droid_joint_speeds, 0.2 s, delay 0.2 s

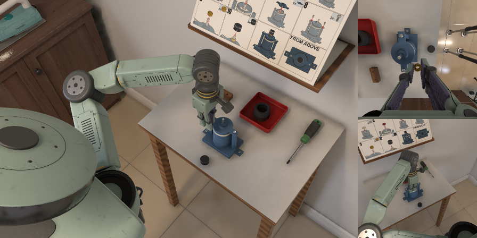R joints -65 105 69 117 67 101 33, 622 25 155, 0 0 -100, -100 0 0, 16. Torso joints 597. Base. Camera 140 -396 1064, 38 45 -81, 66 -74 -10

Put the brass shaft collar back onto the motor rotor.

[0.20, 0.01, 0.11, -0.20, 0.07, -0.03, 0.02, 1.00, 0.000, 0.000, 0.000, 0.00]
